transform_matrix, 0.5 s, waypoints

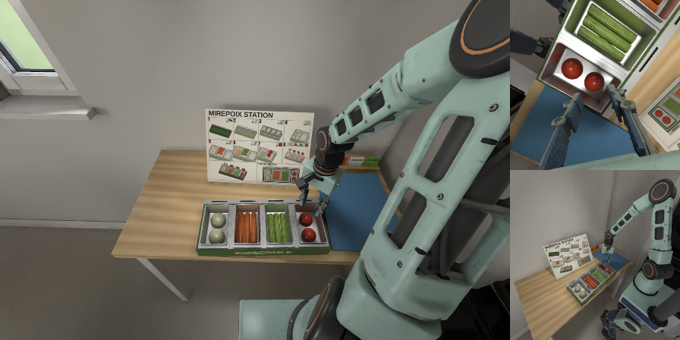R 389 -54 977, 0 0 -100, 68 73 0, 48. Base. Camera -3 137 1579, 68 -1 -74, -1 -100 0
matrix: -0.735 0.678 -0.002 0.389 0.678 0.735 0.003 -0.054 0.004 0.001 -1.000 0.977; gripper: 0.048
base: 0.000 0.000 0.000

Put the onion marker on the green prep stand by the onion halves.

matrix: -0.734 0.679 -0.005 0.390 0.679 0.734 0.006 -0.056 0.008 0.001 -1.000 0.976
base: 0.045 -0.059 -0.001
